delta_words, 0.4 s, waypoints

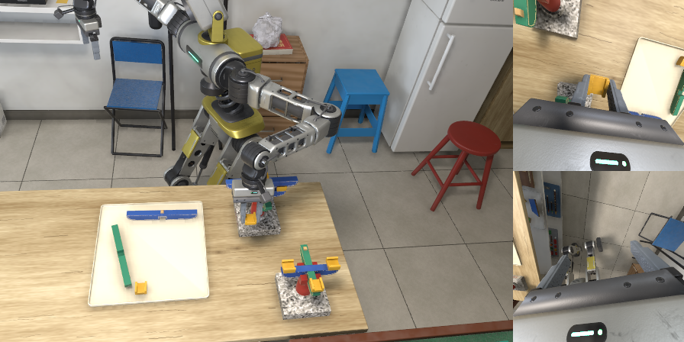R -506 861 1480, 0 100 0, -53 0 84, 110. L 82 1000 857, 3 98 -17, -99 0 -14, 32. Base. Camera 1204, 7 69 72, 100 -10 0

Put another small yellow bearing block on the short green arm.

R right 0 L right 111 up 4 near 48 ccw 1 close 32 B500500500
